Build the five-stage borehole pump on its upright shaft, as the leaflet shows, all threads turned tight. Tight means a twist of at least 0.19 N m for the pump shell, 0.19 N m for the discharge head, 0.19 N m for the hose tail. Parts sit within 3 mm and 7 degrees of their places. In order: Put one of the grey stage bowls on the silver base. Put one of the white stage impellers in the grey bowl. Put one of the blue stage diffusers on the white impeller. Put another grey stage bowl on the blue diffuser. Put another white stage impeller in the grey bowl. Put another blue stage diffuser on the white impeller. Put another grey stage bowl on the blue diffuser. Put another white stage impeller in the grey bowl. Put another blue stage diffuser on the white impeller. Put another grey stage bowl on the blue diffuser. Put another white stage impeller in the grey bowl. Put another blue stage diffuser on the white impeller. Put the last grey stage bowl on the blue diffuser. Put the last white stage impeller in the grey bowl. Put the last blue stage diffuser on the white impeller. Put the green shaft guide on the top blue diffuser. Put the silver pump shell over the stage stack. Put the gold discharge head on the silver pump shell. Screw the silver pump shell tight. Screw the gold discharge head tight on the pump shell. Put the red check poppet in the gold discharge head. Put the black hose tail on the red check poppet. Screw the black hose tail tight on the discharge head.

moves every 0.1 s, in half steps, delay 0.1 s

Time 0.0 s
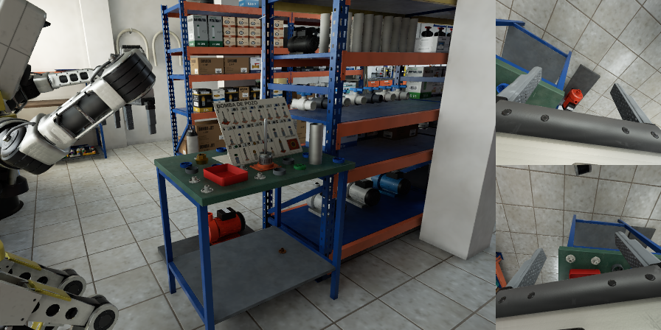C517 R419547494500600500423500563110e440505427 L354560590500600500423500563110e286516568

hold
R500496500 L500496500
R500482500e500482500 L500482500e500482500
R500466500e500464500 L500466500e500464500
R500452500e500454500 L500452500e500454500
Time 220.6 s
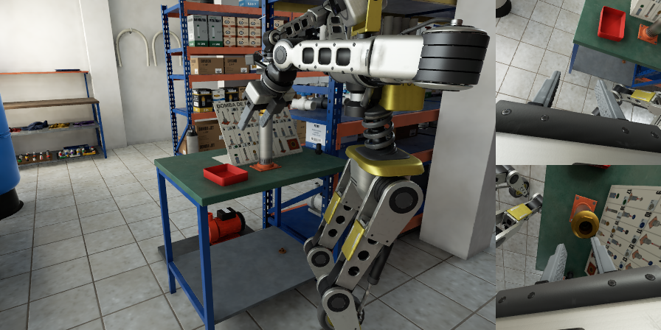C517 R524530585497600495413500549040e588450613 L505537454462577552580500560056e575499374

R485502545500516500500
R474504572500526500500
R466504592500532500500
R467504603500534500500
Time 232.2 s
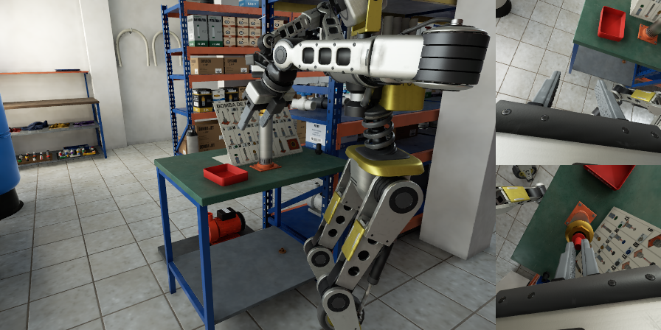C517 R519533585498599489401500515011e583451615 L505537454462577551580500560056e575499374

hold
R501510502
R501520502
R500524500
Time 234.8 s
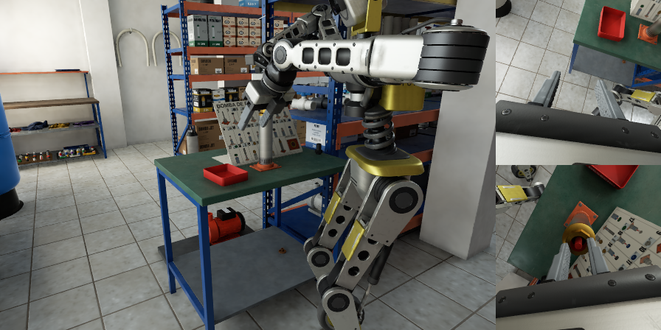C517 R519539585499599488401500515028e580453616 L505537454462577551580500560056e575499374

R516446474500524500500e532478483
R523444460500536500500e535486488
R529452453500544500500e533496494
R526466460500540500500e524504500
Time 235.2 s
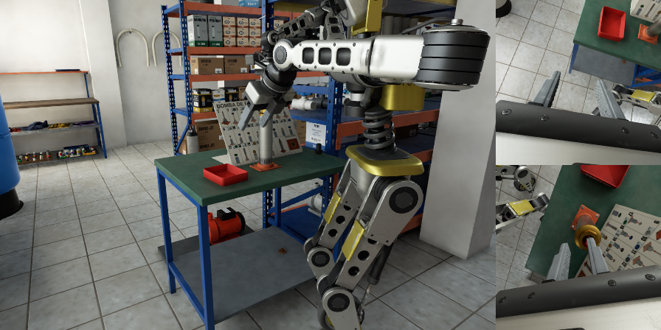C517 R524528577495599490407500538028e587450614 L505537454462577552580500560056e575499374

R518476470499530498500e513508505
R509488484499516498500e505508507
R503496493500506500500e501504504
Re498502501
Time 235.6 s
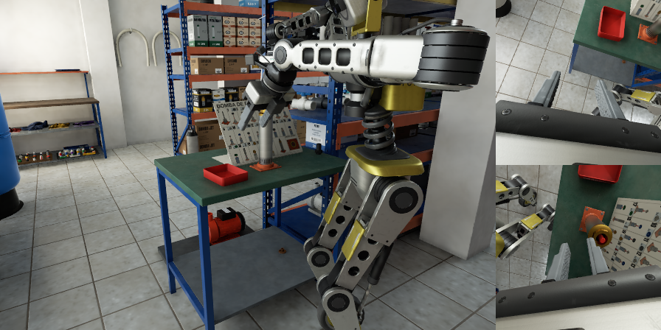C517 R526525573494599490414500551028e589451615 L505537454462577551580500560056e575499374

R500500500
hold
B500500496
B500500489
B500500479
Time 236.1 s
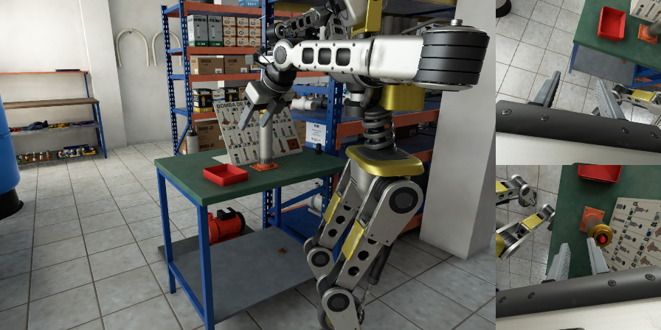C517 R527525574494599490414500551028e591451615 L504537455462577552581500559056e574499374

B500500470
R501500502 B500500460
L499500503 B500500452
B500500444
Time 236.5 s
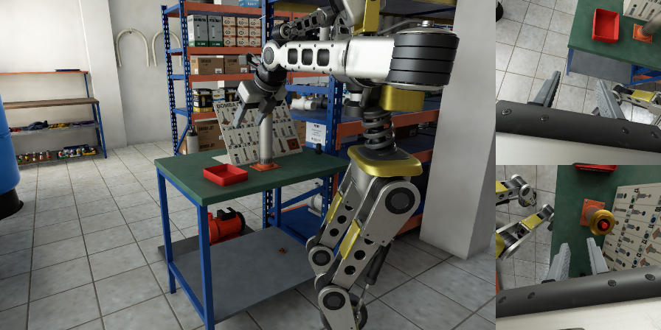C517 R534525581493599491420500560028e603451615 L500537464467577555586500551056e559499377

B500500438
B500500432
B500500427
R501500502 B500500422
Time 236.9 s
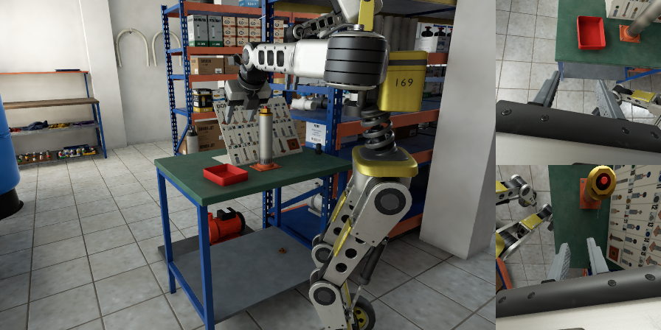C517 R550525591492599492432500574028e625451612 L494537484479577560594500534056e535499388

B500500419
B500500418
B500500417
B500500417
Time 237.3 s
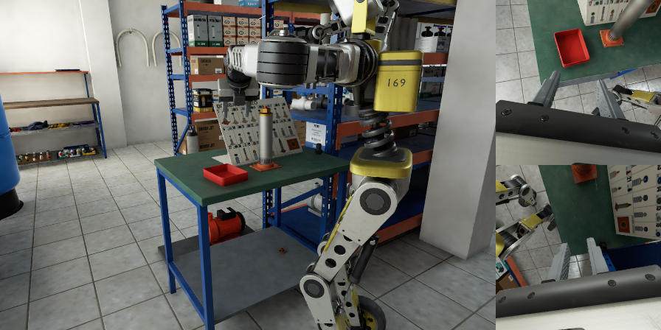C517 R573525600490599495452500588028e651452602 L493537509494577564599500510056e509499406

B500500419
B500500422
L500500500 B500500426
B500500431
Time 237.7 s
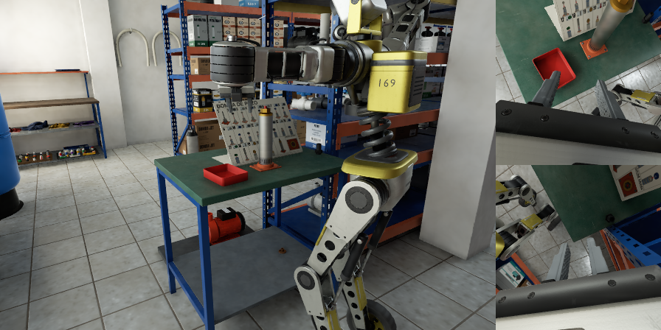C517 R596525603489599497474500597028e672452586 L497537534509577563599500486056e488499430

B500500437
B500500444
B500500451
B500500459
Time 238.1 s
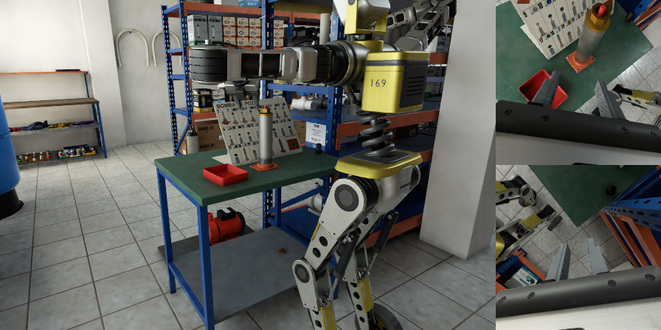C517 R614525602489599499492500600028e686452572 L504537551520577561595500469056e477499449

R497500499 L499500498 B500500468
B500500478
B500500487
L499500498
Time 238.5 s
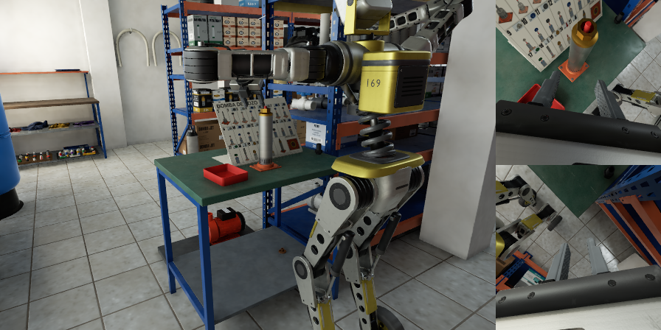C517 R623525600489599500501500600028e690451566 L508537559525577559592500460056e474499458

hold
hold
hold
L517508507
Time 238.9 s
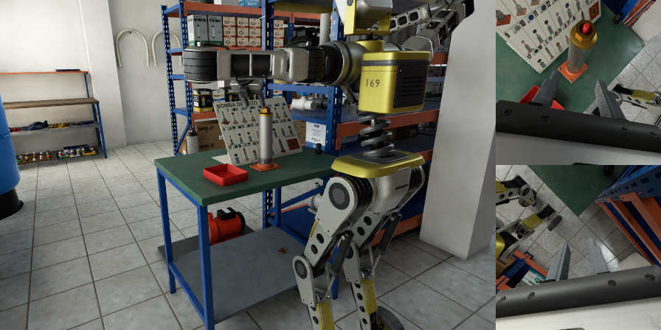C517 R623525600489599500501500600028e690451566 L509537559526577559592500460056e474499458

L537518518500502500500
L564530529502504499500
L582540538
L596546543502504499500
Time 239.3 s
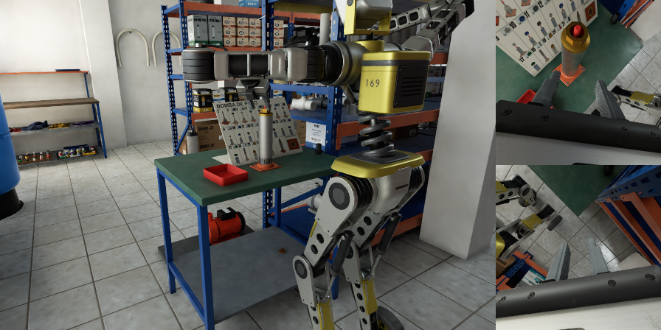C517 R623525600489599500501500600028e690451566 L518542564527576559591500459056e471500470

L599548548504504499500
L599548551504504499500e499530628
L596548555503504498500
L589548565
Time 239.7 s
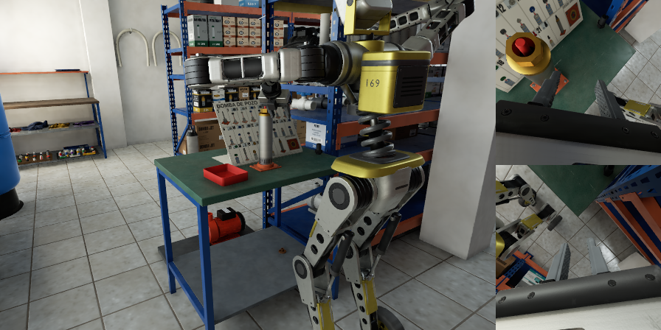C517 R623525600489599500501500600028e690452566 L539552574529575560590500456056e470507497

L582548572502502499500
L573546581502504499500e550546607
L568546587503504498500e555534596
L564546592504504499500
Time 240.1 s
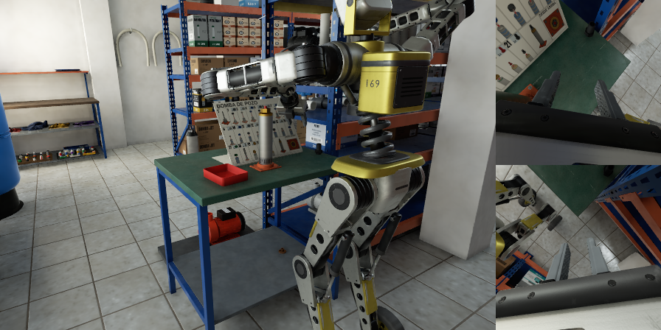C517 R623524600489599500501500600028e690451566 L557562590532574559588499453056e480517521

L559546593
L558544594502502499500
L559544595502504499500
L559546595502504499500e581520563
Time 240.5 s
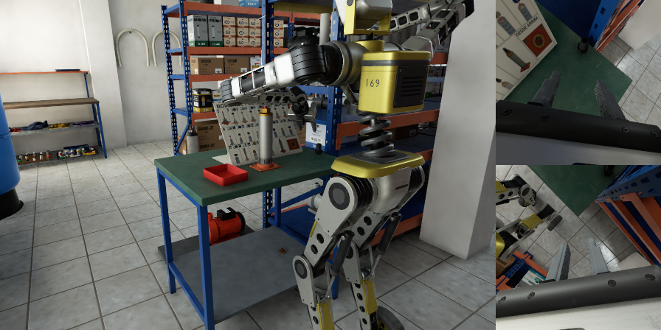C517 R623525600489599500501500600028e690451566 L570572610534573560587500451056e496524537

L558546594504502499500e587516559
L554542592504502499500
L549538585
L536530565502502499500
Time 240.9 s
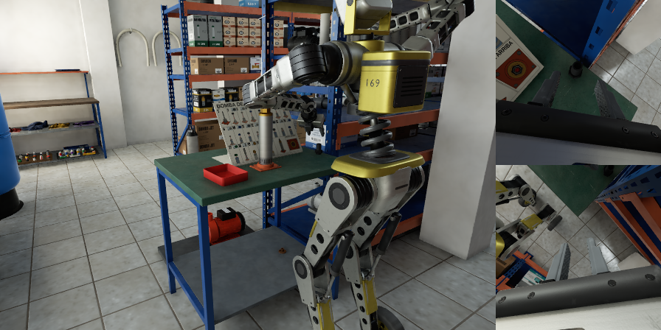C517 R623525600489599500501500600028e690451566 L584581629536571560586500449056e515527548

L522520543
L506510523
L500504510
hold
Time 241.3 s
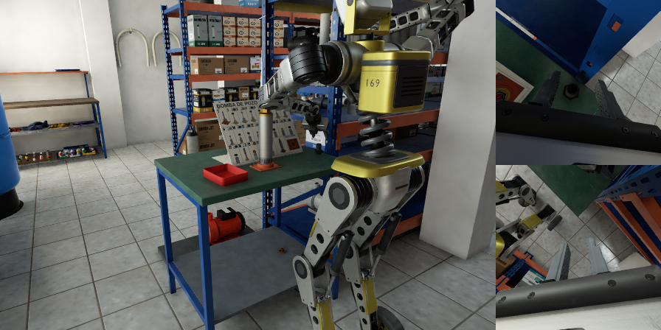C517 R623525600489599500501500600028e690451566 L588585637537571560586500448056e523528551

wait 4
L498500501
hold
hold
hold
L499520498500504500494
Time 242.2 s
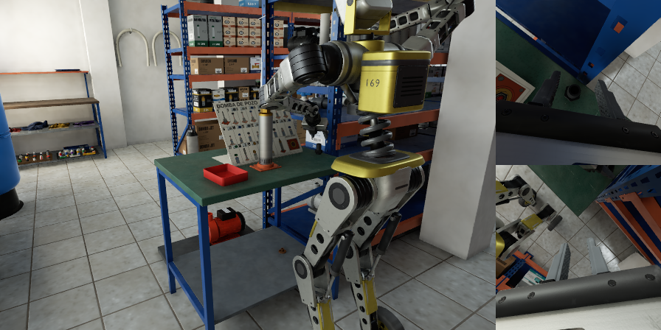C517 R623525600489599500501500600028e690451566 L588585637537571560586500448056e523528551

L499542498500506500500
L498560497500508500500
L498566497500508500500
L499556498500506500500
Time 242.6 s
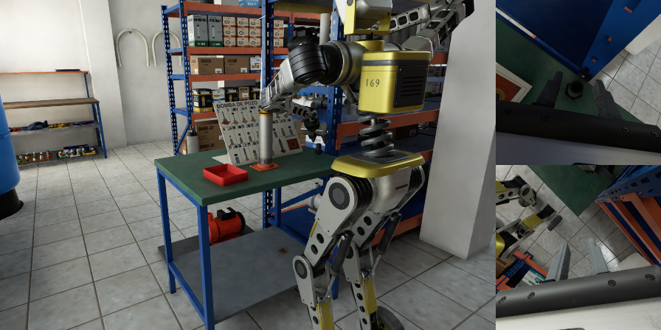C517 R623525600489599500501500600028e690451566 L588595637539571559583500444050e526533549

L502540499
L500520500
hold
L500500500
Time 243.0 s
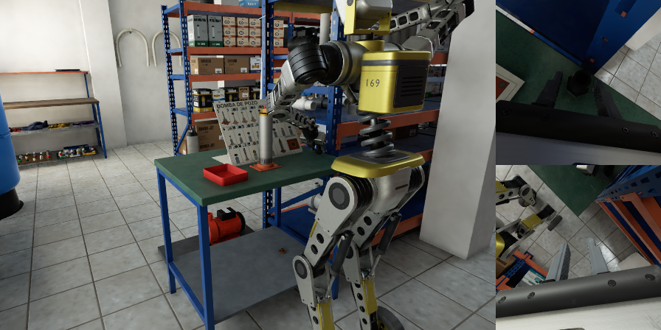C517 R623525600489599500501500600028e690451566 L588602637541571558582500443050e529535549

L500500500500500500476
hold
hold
hold
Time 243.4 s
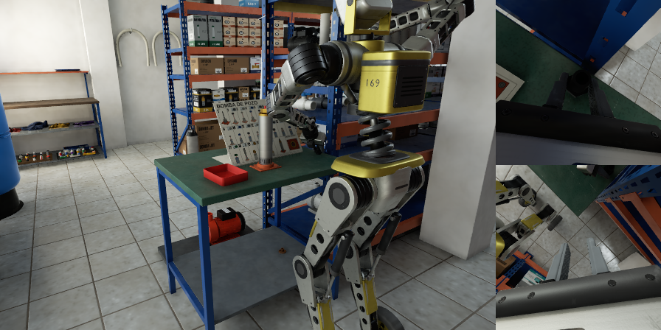C517 R623525600489599500501500600028e690451566 L588602637541571558582500443032e529535549

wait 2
L500496500
L500476500
L500456500
L500448500
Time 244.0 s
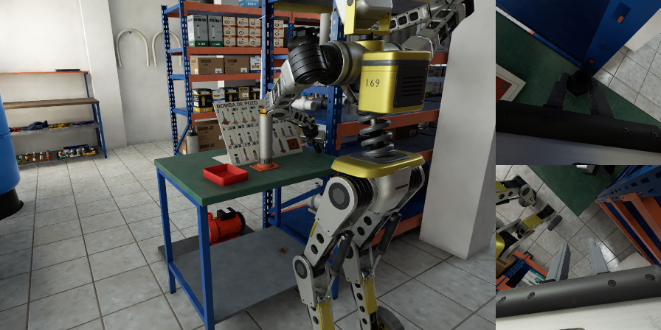C517 R623525600489599500501500600028e690451566 L588597636541571558582500443032e526533549

L499452498
L500470500
hold
hold
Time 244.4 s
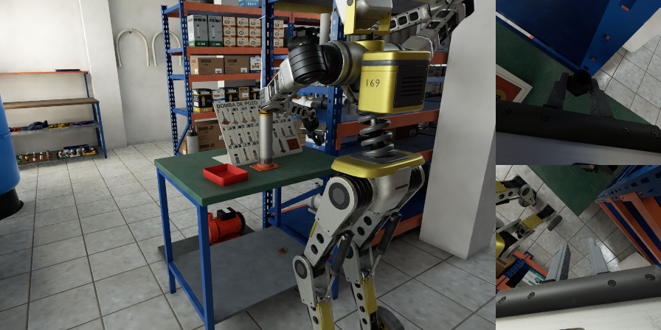C517 R623525600489599500501500600028e690451566 L588591636541571558582500443032e523530550

L500500500
L499496498
L491482494e481484501
L481464487
L468438476500498500500
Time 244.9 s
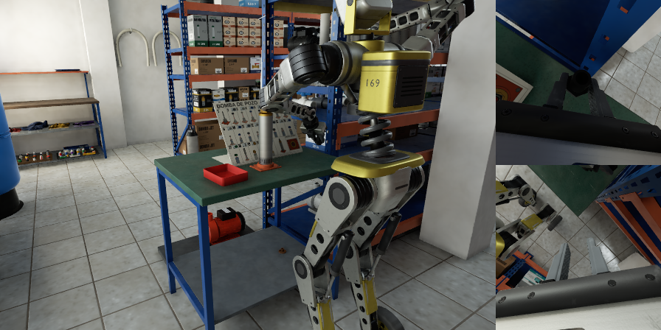C517 R623525600489599500501500600028e690451566 L586588636540571558582500443032e519527550

L458414468
L449402462500498500500
L445402460500498500500
L440406456499496498500e424442465
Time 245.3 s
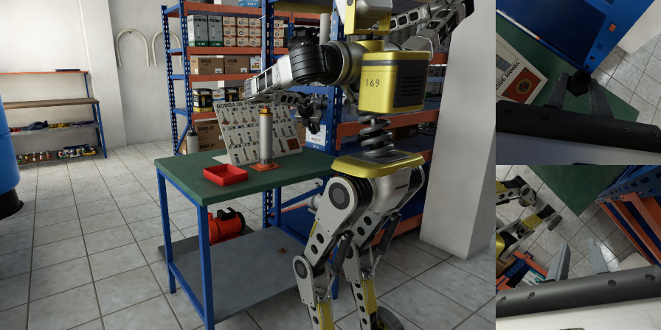C517 R623525600489599500501500600028e690451566 L577570629539570559583501444032e503518545

L434410451497496499500
L425418445498496501500
L421426443500496500500
L419434439500496500500
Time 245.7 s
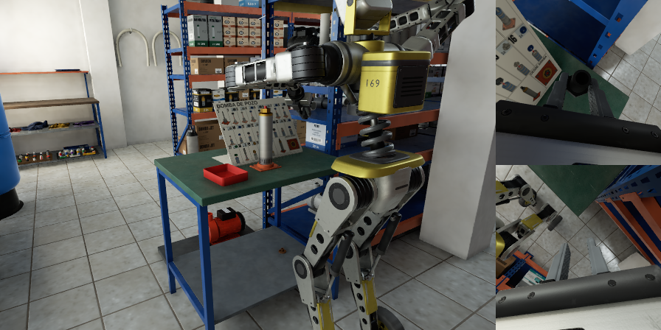C517 R623525600489599500501500600028e690451566 L562552618537571560585500447032e487507533

L415438437500496500500
L414440436499496498500e443462411
L414442436497496499500e451460405
L415446437498496501500
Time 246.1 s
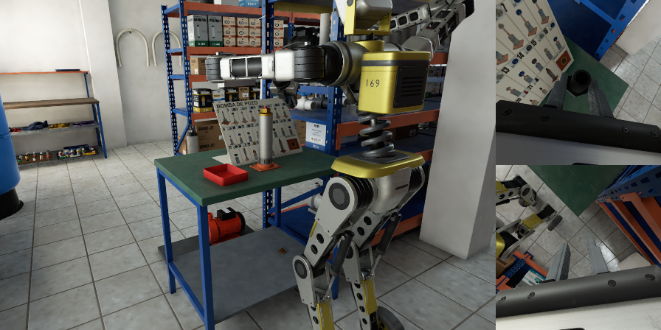C517 R623525600489599500501500600028e690451566 L544538604536570562587500450032e475499515

L416456439500496500500
L420478441500496500500
L426496447500496500500
L441508458
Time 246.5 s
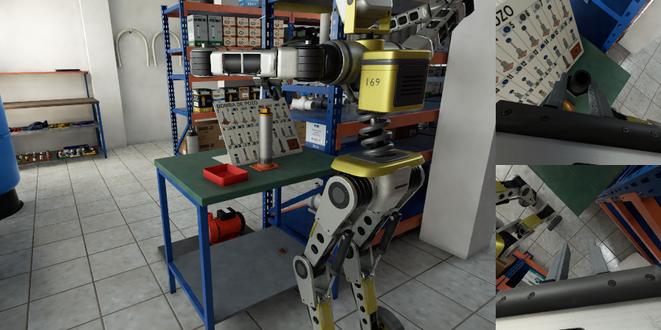C517 R623525600489599500501500600028e690451566 L527531592533570563588501453032e470498494

L458508471499498498500
L477506484
hold
hold
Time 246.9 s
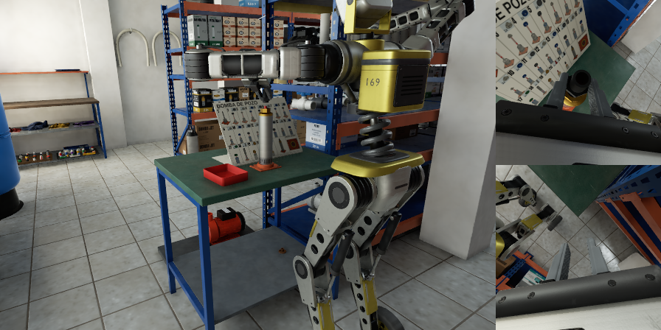C517 R623525600489599500501500600028e690451566 L520532586533570563589499454032e469499487

hold
hold
L500500500
hold
L502500499
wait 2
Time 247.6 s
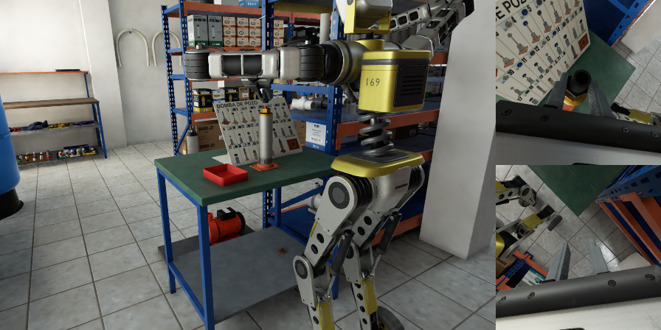C517 R623525600489599500501500600028e690451566 L520532586533571563589500454032e469499487

hold
L500510500
L500520500
L500524500
L500522500
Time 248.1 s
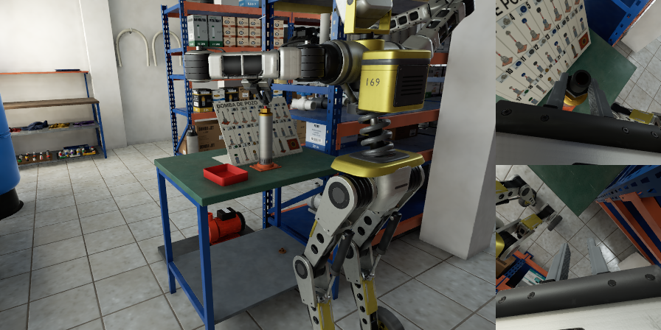C517 R623525600489599500501500600028e690451566 L520536586533571563589499454032e469500487

L500520500
L500518500
L500512500
L500504500
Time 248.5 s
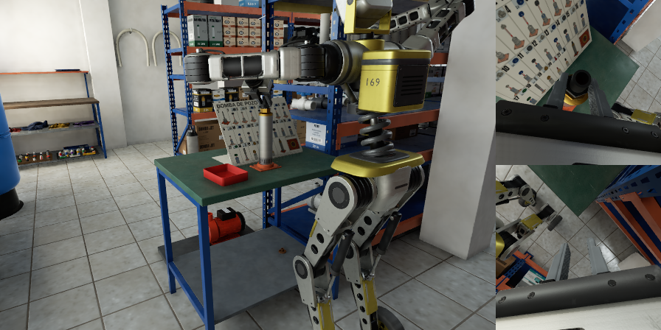C517 R623525600489599500501500600028e690451566 L520539586533570563589500454032e469502487

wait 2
L500502500
L500500500498498501515
hold
L500498500500500500500
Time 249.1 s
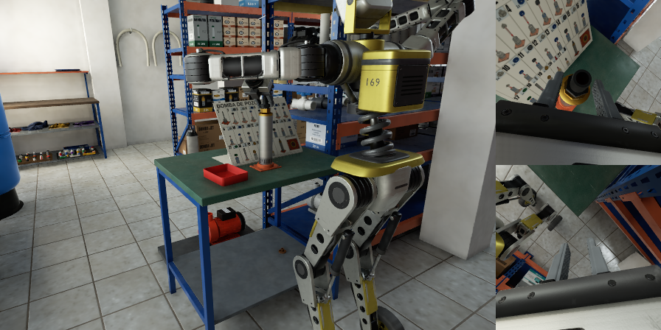C517 R623525600489599500501500600028e690451566 L520539586532571563589500455047e469501487

L500500500
hold
L498502501491492504500
L498502501480482509500
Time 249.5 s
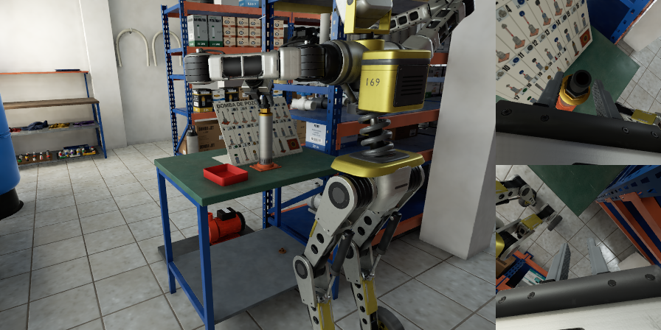C517 R623525600489599500501500600028e690451566 L520539586530573562590500456047e469501488

Re499500498 L497504502466466514500e507464566
L494506499450454515500
L495504496436442513500
L498504494427432507500
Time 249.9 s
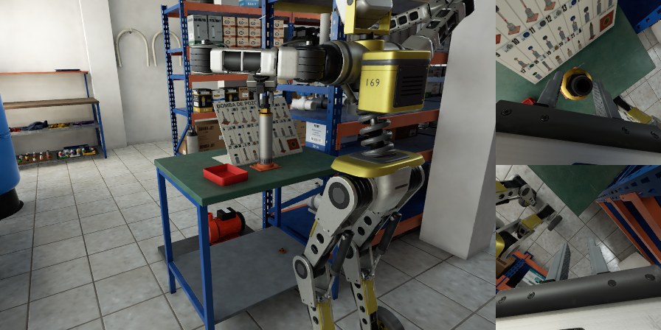C517 R623525600489599500501500600028e690451566 L519540586506592538599499487047e473492507

L502502492433420498500e550458604
L504500492447408490500
L502500496469398490500
L501500497488392494500
